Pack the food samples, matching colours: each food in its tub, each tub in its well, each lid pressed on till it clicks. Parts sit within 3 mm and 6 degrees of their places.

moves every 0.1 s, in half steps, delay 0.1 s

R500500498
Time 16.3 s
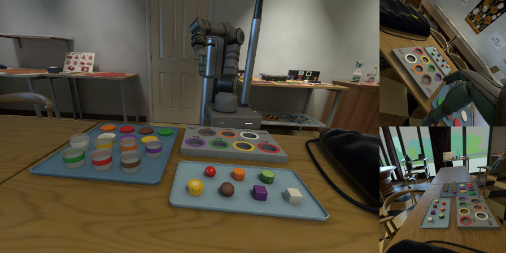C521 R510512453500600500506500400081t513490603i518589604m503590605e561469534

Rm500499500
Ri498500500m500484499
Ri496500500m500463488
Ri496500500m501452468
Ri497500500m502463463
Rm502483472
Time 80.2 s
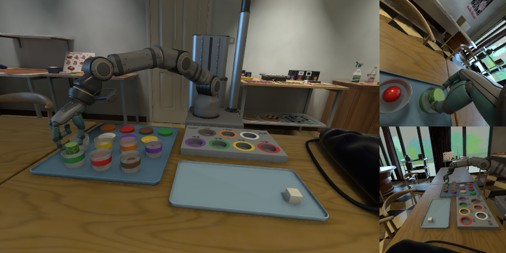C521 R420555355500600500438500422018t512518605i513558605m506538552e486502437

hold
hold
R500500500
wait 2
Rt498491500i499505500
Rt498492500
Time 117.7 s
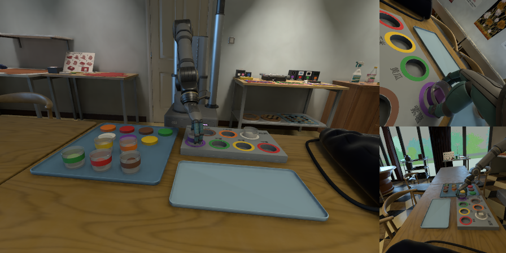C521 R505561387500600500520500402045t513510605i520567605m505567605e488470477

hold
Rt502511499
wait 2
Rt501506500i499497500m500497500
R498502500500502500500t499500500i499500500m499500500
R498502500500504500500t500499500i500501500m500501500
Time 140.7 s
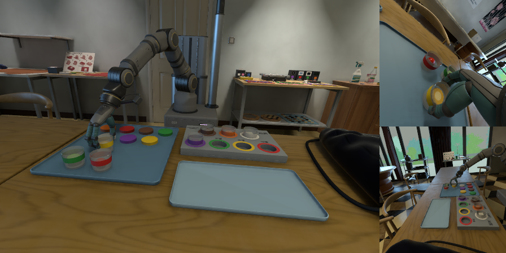C521 R432561376500600500456500410045t513509604i520567605m506567605e471481465

R572432507500494500500
R604438509500490500500
R630454511500488500500
R644470512500488500500
R648484512500488500500
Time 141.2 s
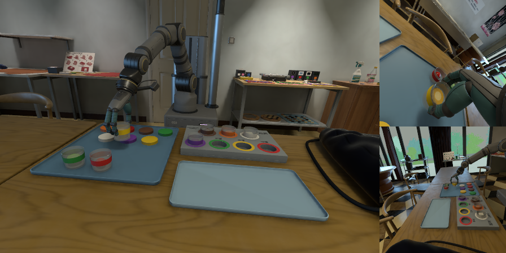C521 R449550377500600500461500408045t513509604i520567605m506567605e479474471

R650492515500486500500
R650496515500486500500
R652498515500486498500
R652500513500486498500
R652500513500486498500
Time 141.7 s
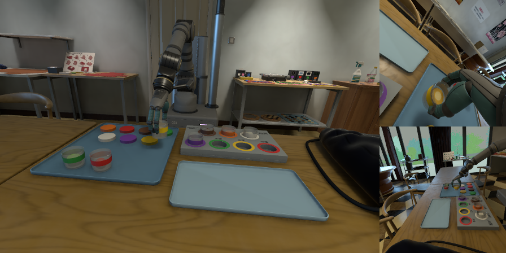C521 R479549379499600500470500405045t513509604i520567605m506567605e490470476

R652500513500486500500
R652500513500488500500
R650500515500488500500t501512499
R650500513500486498500
R650500515500486498500
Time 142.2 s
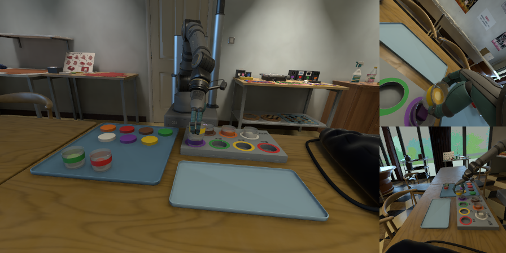C521 R508549381500600500478500402045t513509604i520567605m506567605e498469478

R650500513500486498500
R646504514500486500500
R636510512500488500500
R612520510500490500500
R584530507500492500500
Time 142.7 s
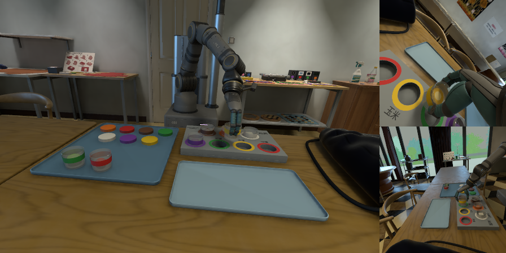C521 R537550383500600500487500401045t513509604i520567605m506567605e506471475

R552532505
R528528503
R512518502
hold
hold
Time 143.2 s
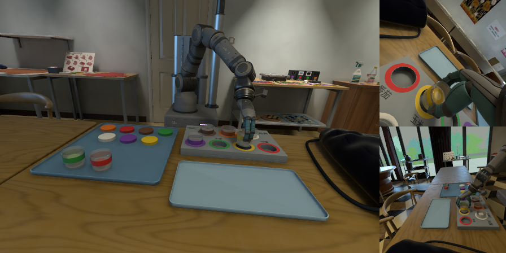C521 R546555384499600500490500401045t513509604i520567605m506567605e511474472

R498500500
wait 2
R496504497
R494510497
R494522497500500502500
R496532499
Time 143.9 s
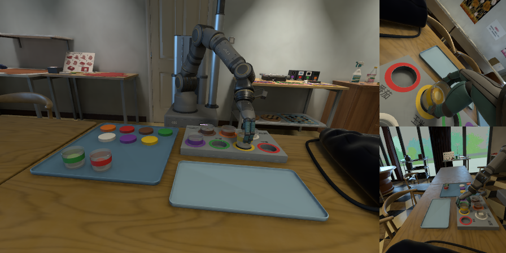C521 R546556384500600500490500401045t513509604i520567605m506567605e511475472

R498534500
R498528500
R498518500
hold
hold
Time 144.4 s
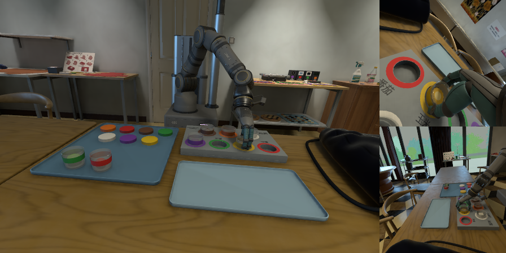C521 R545562384499600500490500401045t513509605i520566605m506567605e513476470

hold
R498502500500502500500t501509500i499497500m500495499
Rt500503500i500499500m500498500
R498502500500504500500t500499500i500501500m500501500
R498500500500504500500t500499500i500501500
R498488500t500498500i500502500m500502500
R498470500t500498500i500503500m500503500
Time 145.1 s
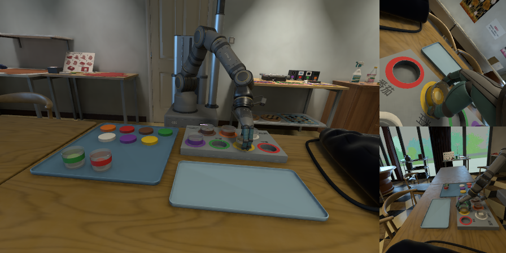C521 R545562384499600500488500401048t513507605i520568606m506568605e513476470

R498442500t500495500i500507500m500507500
R492422497500502498500t500490500i500512500m500512500
R456434486500504498500i500511500m500511500
R413458474500506500500t500495500
R378482464500506500500
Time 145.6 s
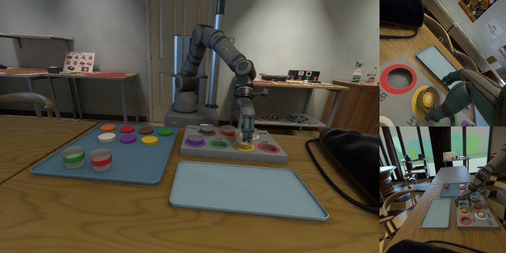C521 R544552383499600500487499401068t513498605i520579606m506579606e510474473

R363492459500508500500
R355496458500508500500
R355498458500508500500
R353498457500508500500
R353500457500508500500
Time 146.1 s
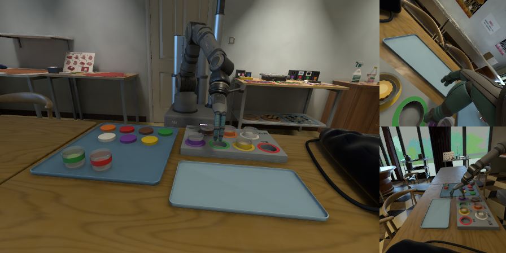C521 R519550376499600500482500402072t513497605i520581606m506582605e502472472

R354500455500508500500
R356500456500510500500
R356498456500510500500
R355498458498510500500
R353498457498508500500
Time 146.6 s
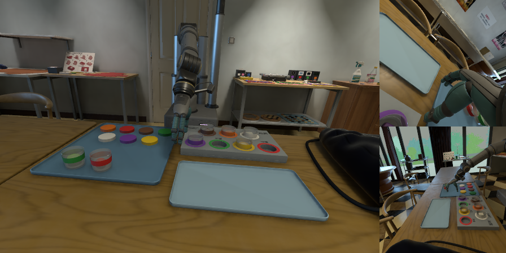C521 R491550368499600500476500403072t513497605i520581606m506582605e493475467

R353500457500508500500
R355500458500508500500
R357500458500508500500
R361500461498508500500
R369504462498508500500
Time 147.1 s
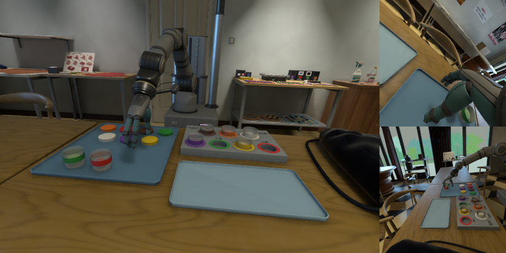C521 R463550360500600500471500404072t513497605i520581606m506582605e481481460

R388512468
R413520474500506500500
R444524484
R467522492
R487516496
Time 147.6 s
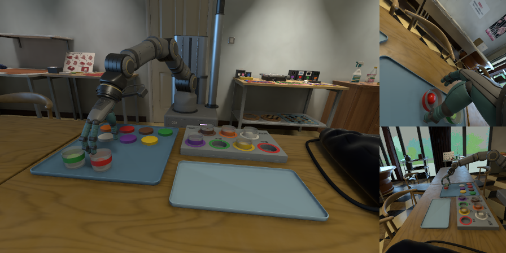C521 R442552355500600500467500406072t513497605i520581606m506582605e472492454

R494508499
hold
hold
hold
R500512498t500502500i500498500m500498500
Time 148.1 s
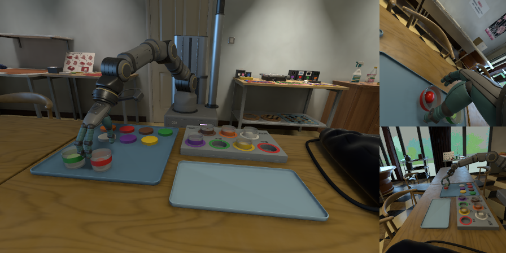C521 R440554354500600500466500406072t513497605i520581606m506582605e471493453

R498524498t500508500i500493500m500492500
R498538498t500511500i500489500m500488500
R498544498t499511500i500490500m500488500
R500540500t499503500i500499500m499500500
R500530500t500504500i500499500m500498500
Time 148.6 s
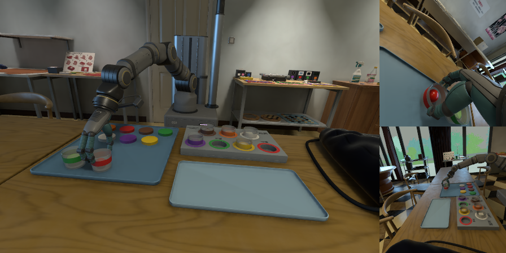C521 R440560354500600500466500406050t513507605i520571606m506570605e470495452

Rt500508499i500498499m500496499
R500508500t501511499i499495500m500493499
Ri499495500
Rt500510499i500494500m500492499
hold
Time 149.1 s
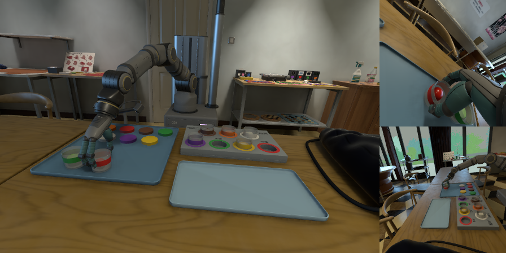C521 R440563354500600500466500406046t513511604i520569606m505569605e470496451

Rt500510499
hold
hold
hold
R500500500
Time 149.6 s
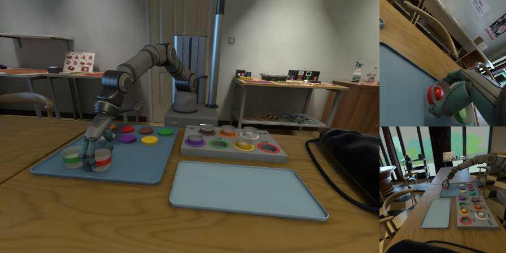C521 R440563354500600500466500406045t513511604i520569605m506569605e470496451

R500492500
R504478501
R514456502
R531436508e513464521
R562428515
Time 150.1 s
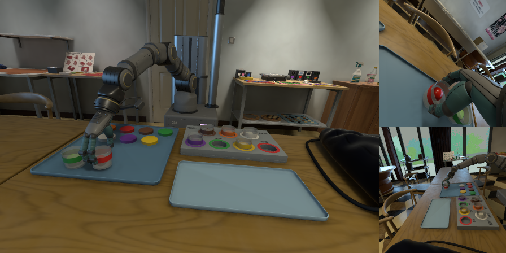C521 R441559354500600500466500406045t513511605i520568605m506569605e471495452

R593430525
R617444529
R630460534
R636476535
R640486537500498500500
